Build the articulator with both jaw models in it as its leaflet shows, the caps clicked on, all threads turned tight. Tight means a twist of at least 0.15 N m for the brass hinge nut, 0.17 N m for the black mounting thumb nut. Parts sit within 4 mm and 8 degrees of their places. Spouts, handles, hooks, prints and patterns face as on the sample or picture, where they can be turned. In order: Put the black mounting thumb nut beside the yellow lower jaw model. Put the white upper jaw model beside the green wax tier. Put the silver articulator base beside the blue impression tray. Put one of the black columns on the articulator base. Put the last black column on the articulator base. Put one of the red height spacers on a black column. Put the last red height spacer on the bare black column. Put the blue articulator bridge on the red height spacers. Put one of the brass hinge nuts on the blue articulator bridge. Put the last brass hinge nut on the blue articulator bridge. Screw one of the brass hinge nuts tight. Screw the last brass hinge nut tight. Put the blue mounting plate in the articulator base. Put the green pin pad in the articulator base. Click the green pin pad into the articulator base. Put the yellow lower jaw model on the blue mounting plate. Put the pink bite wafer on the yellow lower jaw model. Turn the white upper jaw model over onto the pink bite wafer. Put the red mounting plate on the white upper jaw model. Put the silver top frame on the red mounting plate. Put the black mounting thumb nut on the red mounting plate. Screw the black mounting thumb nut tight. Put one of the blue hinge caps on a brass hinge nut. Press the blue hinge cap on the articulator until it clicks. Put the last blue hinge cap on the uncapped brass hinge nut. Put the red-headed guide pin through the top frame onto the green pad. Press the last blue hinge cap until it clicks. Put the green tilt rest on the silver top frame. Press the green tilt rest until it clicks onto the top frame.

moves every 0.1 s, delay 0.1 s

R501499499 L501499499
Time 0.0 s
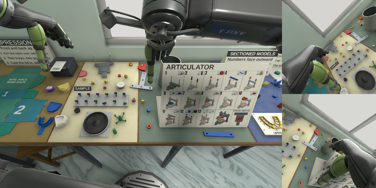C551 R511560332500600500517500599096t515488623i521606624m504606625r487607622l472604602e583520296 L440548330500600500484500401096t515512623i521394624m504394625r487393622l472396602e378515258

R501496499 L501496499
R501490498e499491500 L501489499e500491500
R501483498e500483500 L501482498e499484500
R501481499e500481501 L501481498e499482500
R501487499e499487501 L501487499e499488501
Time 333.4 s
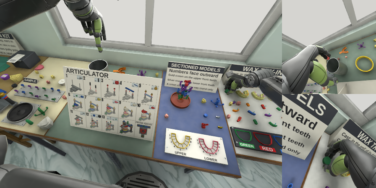C551 R628632371501600500533499594023t515526624i524563625m506565625r490540566l479539560e618568273 L462557364500600499513499401070t515496624i523411625m506411625r490460566l478461559e399526302

Rt501507499i499499500m500497499r500500499l500500499
Rr500500497l500500497
hold
Ri500497499m500497499r500500497
Rt500506499i500496499m500496499r500500497l501501498
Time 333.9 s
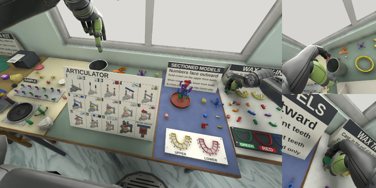C551 R628632371501600500533499594021t515528624i523564626m507565625r490540563l478539557e618568273 L462557364500600499513499401070t515496624i523411625m506411625r490460566l478461559e399526302

Rl501501498
Rt500508498i499496499m500495499r500500497l501501498
Rt501509498i499495499r500500497l500500498
R499494499l500500498 L500501500
R499487499t501510498m499495498r500501497l500500498 L500504501
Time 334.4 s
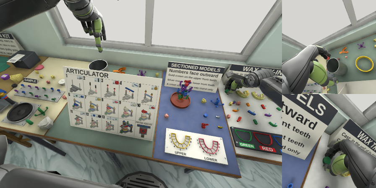C551 R628631371501600500533499594020t515528624i524563625m507564626r490540559l479540554e618568272 L462557364500600499513499401070t515496624i523411625m506411625r490460566l478461559e399526302

R499477498l500501498 L500507502
R496470496500498500500l500501498e507486496 L500509502
R488468491500495500500r500501499e510485490 L500508500501500500500
R479470484500493500500m500495498e513486484 L499506499
R469472477500490501500t500511497i499495498r500501499 L499503499
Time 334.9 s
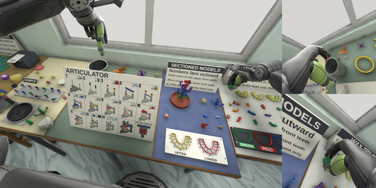C551 R623617367501600501527499596020t515528624i524563625m506563625r490541557l478541551e623561267 L462562365500600500513500401070t515496624i523411625m506411625r490460566l478461559e399528302

R462474472500487501500t500512497i499494498m500494498r500501499
R460475471500486500500
R459475471500486500500r499501499
R459475471499486501500
R459475470499486501500
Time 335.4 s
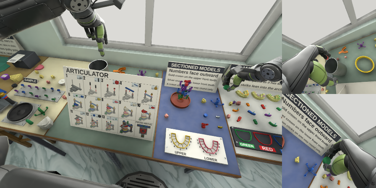C551 R604605354500600501505499600020t514529624i523563625m506563625r490542556l478541551e629557258 L462562365500600500513500401070t515496624i523411625m506411625r490460566l478461559e399528303

R458475470499485501500
R459474471500485501500
R459475471500486500500
R458475470499486500500
R459474471499486501500e501490500
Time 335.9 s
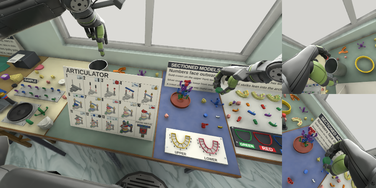C551 R582592338500600501478499598020t514529624i523563625m506563625r489543556l478541551e632553252 L462562365500600500513500401070t515496624i523411625m506411625r490460566l478461559e399528303

R460475471499486501500
R459475471500486500500
R459475471500485500500
R459475470499485501500
R460475470499486501500
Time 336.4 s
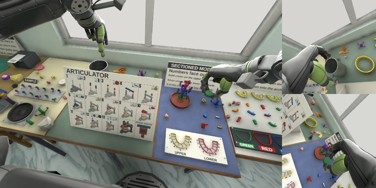C551 R561579322500600501453499588020t514529624i523563625m506563625r489543556l478541551e631549254 L462563365500600500513500401070t515496624i523411625m506411625r490460566l478461559e399528303

R461476472500487500500
R464478474500488500500
R473483480499491500500e491488517
R482489487499494500500e495489510
R492494493500497501500e496496505
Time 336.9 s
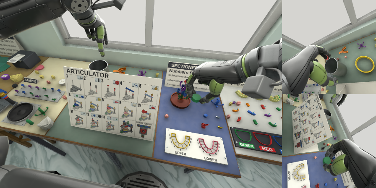C551 R543568309500600500435500576020t514529624i523563625m506563625r489543556l478541551e627543263 L462563366500600500513500401070t515496624i523411625m506411625r490460566l478461559e400528303

R498497497500499501500
hold
hold
hold
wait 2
R500500499
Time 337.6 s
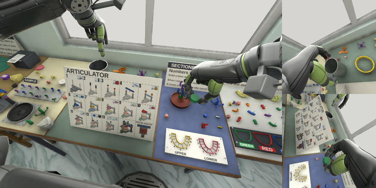C551 R541568308499600500434500575020t514529624i523563625m506563625r489543556l478541551e626542265 L462563365500600500513500401070t515496624i523411625m506411625r490460566l478461559e400528303

hold
hold
hold
B500503502
B499513509
B498528517
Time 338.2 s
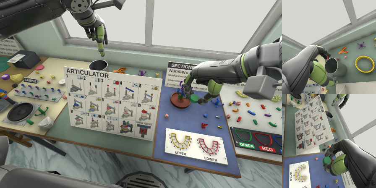C551 R541568308499600500434499575020t514529624i523563625m506563625r489543556l478541551e626542265 L462563365500600500513500401070t515496624i523411625m506411625r490460566l478461559e399528303

B497541524
B497548529
B496549531
B496546528
B497536522
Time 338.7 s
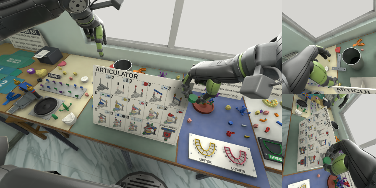C551 R541568308499600500434500575020t514529624i523563625m506563625r489543556l478541551e627542265 L461563365500600500513500401070t515496624i523411625m506411625r490460566l478461559e400528302

B499523515
B499510507
B500509505
B502519512
B503533521
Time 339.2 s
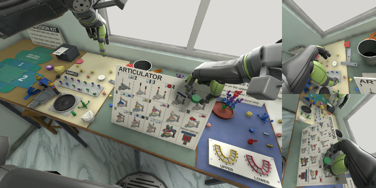C551 R542568308499600500434499575020t514529624i523563625m506563625r489543556l478541551e627543264 L463562365499600500513500401070t515496624i523411625m506411625r490460566l478461559e400528304

B503544528
B503550530
B504549530
L504497496 B503542526
B502530519
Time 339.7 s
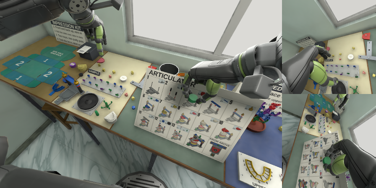C551 R541568308500600500434500575020t514529624i523563625m506563625r489543556l478541551e626542265 L462563365501600500513499401070t515496624i523411625m506411625r490460566l478461559e399528302

B501515510
B502507505
B507510508
B514522516
B520535525
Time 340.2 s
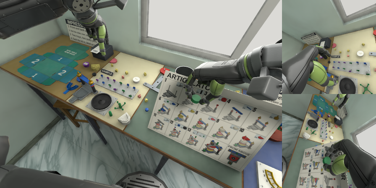C550 R542568308498600500434499575020t514529624i523563625m506563625r489543556l478541551e625543265 L463562365499600500513501401070t515496624i523411625m506411625r490460566l478461559e399528305

B525545532
B528551536
B529553537
B528552536
B525546533
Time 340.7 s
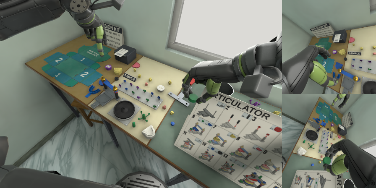C551 R541568308499600499434500575020t514529624i523563625m506563625r489543556l478541551e627542264 L462563366500600499514499401070t515496624i523411625m506411625r490460566l478461559e400528302

Rt502512497i500495499 B522539529
B517529522
B510517513
hold
hold
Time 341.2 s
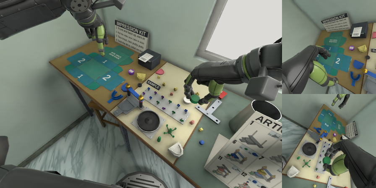C551 R542568307500600499434500575019t515529624i524563625m506563625r489543556l478541551e629542262 L463563365500600500513500401070t515496624i523411625m506411625r490460566l478461559e401528301

hold
hold
hold
hold
hold
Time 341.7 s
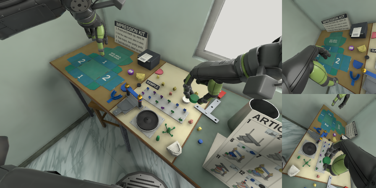C551 R541568308499600500434499575019t515529624i524563625m506563625r489543556l478541551e626543265 L462562366500600500513500401070t515496624i523411625m506411625r490460566l478461559e399528303

hold
hold
hold
L502505500500498500500
L504513502500496500500
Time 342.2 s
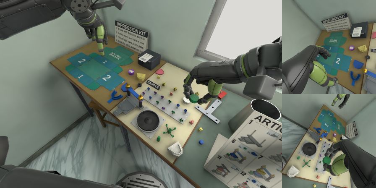C551 R541568308499600500434499575019t515529624i524563625m506563625r489543556l478541551e626542265 L462562365500600500513500401070t515496624i523411625m506411625r490460566l478461559e399528303

L507524505500493500500
L510533506500490500500
L512538507500488500500
L513542508500487500500e520513516
L513543508501487500500e522515516
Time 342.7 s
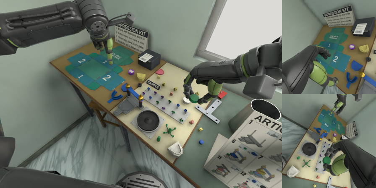C551 R541568308499600500434500575019t515529624i524563625m506563625r489543556l478541551e626542265 L467577368500600499528499404070t515496624i523411625m506411625r490460566l478461559e405533308

L513542507501487500500e525516516
L512540507500488500500e524517514
L511535507500489500500e523516512
L508526505501492500500
L505516502501495500500
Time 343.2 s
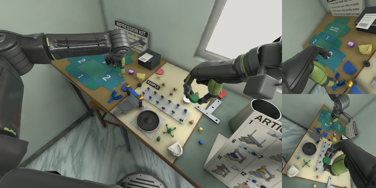C551 R541568308499600500434500575019t515529624i524563625m506563625r489543556l478541551e626542265 L473600373500600499550499413070t515496624i523411625m506411625r490460566l478461559e417541316

L501507500
hold
hold
L500499499
L500500499
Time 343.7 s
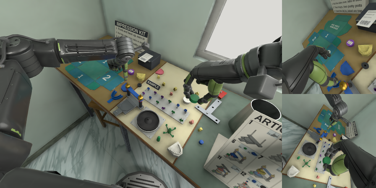C551 R541568308499600500434499575019t515529624i524563625m506563625r489543556l478541551e626542265 L475605374499600500553500415070t515496624i523411625m506411625r490460566l478461559e420544318

L501505500500498500500
L503511502500496500500
L505521505500494500500
L507528506500493499500
L506530505500493499500
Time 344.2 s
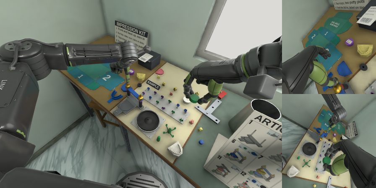C551 R541568308499600500434499575019t515529624i524563625m506563625r489543556l478541551e626542265 L476612376500600499559500419070t515496624i523411625m506411625r490460566l478461559e424547319

L504525503500495500500
L501517501e509506502
L500509500501499500500e503502500
hold
hold
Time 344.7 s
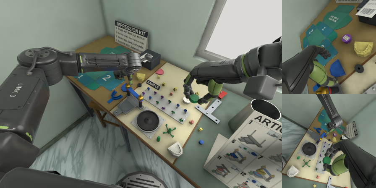C551 R541568308499600500434499575019t515529624i524563625m506563625r489543556l478541551e626542264 L478623377500600500564500423070t515496624i523411625m506411625r490460566l478461559e429553321

L499499499
hold
hold
R499499499
hold
L499498499
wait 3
L499503499
L499508499
L500515499500501500500
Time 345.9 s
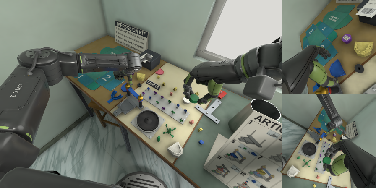C551 R541568308499600500434499575019t515529624i524563625m506563625r489543556l478541551e626542265 L478624377500600500564500423070t515496624i523411625m506411625r490460566l478461559e430554321

L500518500
L499517500
L500513499
L500508499
L499503499
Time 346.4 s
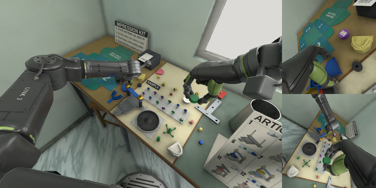C551 R541568308499600500434499575019t515529624i524563625m506563625r489543556l478541551e626542264 L478633377500600499564500423070t515496624i523411625m506411625r490460566l478461559e431559320

L499501499
hold
hold
Lt500494500i500505500m500505500
hold
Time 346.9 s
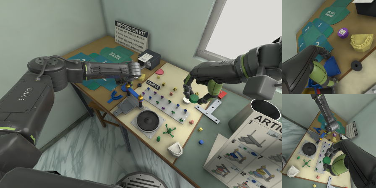C551 R541568308499600500434499575019t515529624i524563625m506563625r489543556l478541551e626542265 L478634377500600500564500423070t515496624i523411625m506411625r490460566l478461559e431559320

Lt500494500m500505500
Rt500511497 Lt500494500i500505500m500505500
Li500505500m500505500
Lt500495500m500505500
Lt500501500i500499500m500505500
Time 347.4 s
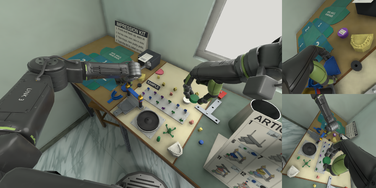C551 R541568308499600500434499575019t514529624i524563625m506564625r489543556l478541551e626542265 L478634377500600500564500423055t515489624i524418626m506419625r490460566l478461559e431559320

Lt500498500i500501500m500501500
Lt500493500i500503500m500502499r500500499l501500499
Lt501487500i500506500m500503499r500500497l501500497
Lt501487499m500505499
Lt501487499i499506499m500506499r500500497
Li499507499r500500497l501500498
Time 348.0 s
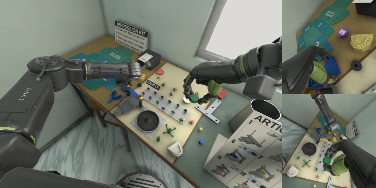C551 R541568308499600500434499575019t514529624i524563625m506564625r489543556l478541551e626542265 L478634377500600500564500423053t515487624i524418626m507420625r491460563l479461557e431559320

Ll501499498
Lr500500497l500499498
L500498499r500500497l500500498
L500494499
Rt502511497i498494498 L500488499r499499498l500500498
L498479499e497487501
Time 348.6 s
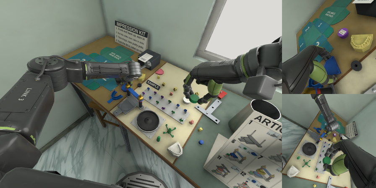C551 R541568308499600500434499575019t514529624i524563625m506564625r489543556l478541551e626542265 L478633377500600500564500423053t515487625i523418625m507420625r491460559l479460553e431559320

L497470498
L492464495r500499499l500499499
L486461493
L480458490
L476458486500499500500i500506500r500499499l500499499e474478491
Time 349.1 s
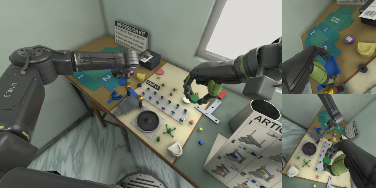C551 R541568308499600500434499575020t515528624i523563625m506563625r489543556l478541551e626543264 L475617376500600500564500423053t515487625i523418625m507420625r490459557l478459552e425551319

L478464483e476479490
L484473481499499500500
L497493475499499500500
L510510471500499500500
L518524468500499500500
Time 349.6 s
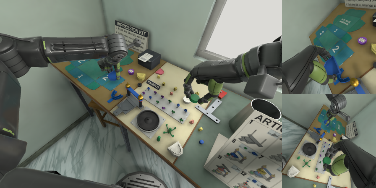C551 R541567308499600500434499575020t515528624i523563625m506563625r489543556l478541551e626542265 L467601366500600500565500424053t515487625i524418625m507420625r490458556l478458551e414542315

Rt500512497m500495498 L522529466500499500500
L523531465
L521531466500499500500e520517507
L517529473e520515506
L512525482
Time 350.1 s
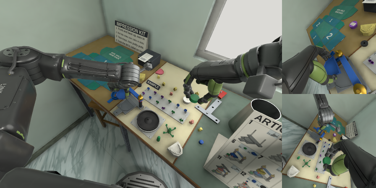C551 R541568308499600500434500575019t514528624i523562625m506563625r489543556l478541551e626543265 L478618348500600500566500425053t515487625i524418625m507420625r490458556l478458551e421552318

L505520490
L501510496
hold
L499500500
hold
